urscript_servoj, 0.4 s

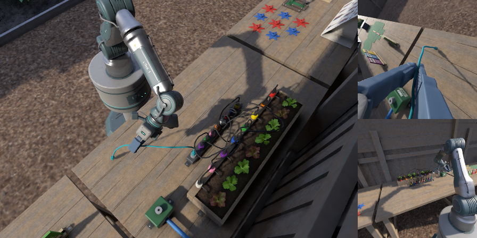R joints 10 30 91 -48 69 -5, 569 -274 188, -14 -68 -72, -33 72 -61, 4. Torso joints 66. Base. Camera 944 -373 987, -38 34 -86, 68 73 -1
servoj([0.1806, 0.5218, 1.5801, -0.8379, 1.2114, -0.0848])
rq_move(243)
set_torso([0.066])
set_base([0.000, 0.000, 0.0000])

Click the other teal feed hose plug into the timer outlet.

servoj([0.1745, 0.5387, 1.5884, -0.8439, 1.1990, -0.0603])
rq_move(237)
